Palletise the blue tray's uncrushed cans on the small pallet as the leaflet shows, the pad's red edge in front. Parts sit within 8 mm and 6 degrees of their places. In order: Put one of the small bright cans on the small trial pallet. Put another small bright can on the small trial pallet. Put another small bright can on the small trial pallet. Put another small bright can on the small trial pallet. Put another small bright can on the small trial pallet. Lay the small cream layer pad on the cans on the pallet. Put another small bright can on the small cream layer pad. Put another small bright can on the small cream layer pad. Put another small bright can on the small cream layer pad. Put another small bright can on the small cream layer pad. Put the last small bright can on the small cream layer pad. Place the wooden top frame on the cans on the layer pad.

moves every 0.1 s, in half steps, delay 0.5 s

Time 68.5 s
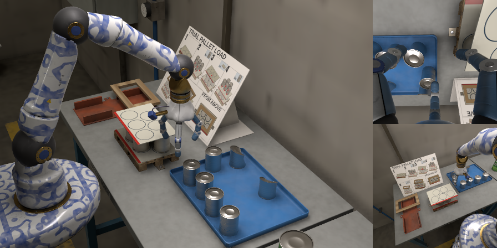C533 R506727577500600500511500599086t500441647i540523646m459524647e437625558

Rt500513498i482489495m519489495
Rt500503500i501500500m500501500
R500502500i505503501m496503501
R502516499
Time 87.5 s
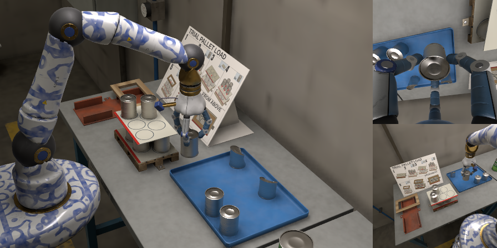C533 R506711570500600500521500598048t500467646i527516646m473516646e430621551

R424492579501490502500
R426498578501492502500
R432508573501494502500
R445524557
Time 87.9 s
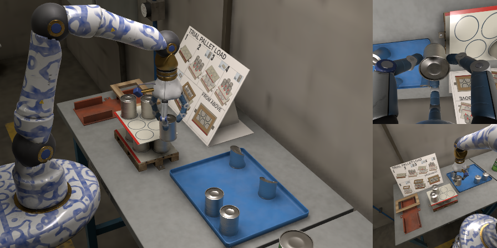C533 R490709588501600499512501599048t500467646i527516646m473516646e423619550

R464536536
R484538516
R496530505
R500514500t500524490i471482484m529482484
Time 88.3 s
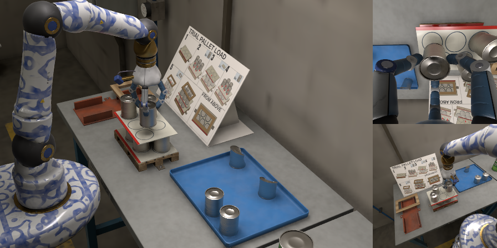C533 R474709605500600500505500600048t500467646i527516646m473516646e419618552

R499504498
hold
hold
Rt500519493i477486489m523486489
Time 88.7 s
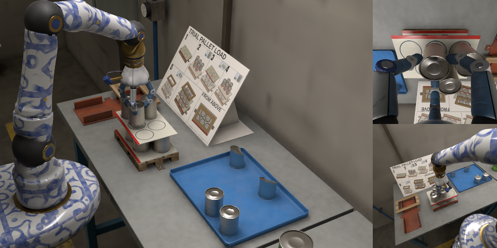C533 R467716612500600500504500600048t500467646i527516646m473516646e420619555

Rt500507498i492495497m508495497
Rt500499500i501500500m499500500
Rt500499500i501501500m499501500
Rt500498500i501501500m499501500
Rt500498500i501501500m499501500
Rt500497500i502501500m498501500
Ri502501500m497501500
Rt500499500i502501500
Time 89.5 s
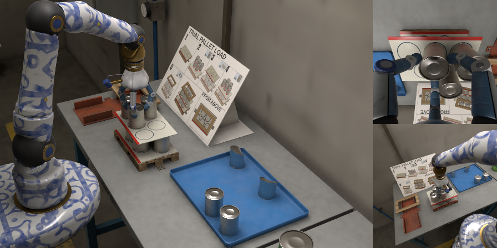C533 R467717612500600500504500600054t500464646i530517646m471517646e420619555

Rt500501500m499501500
R500496500
R502474499
R505452497i501501500m499501500
R514450482t500499500m498501500
R527462466i502501500
R545484446t500498501
R559502428i501501501
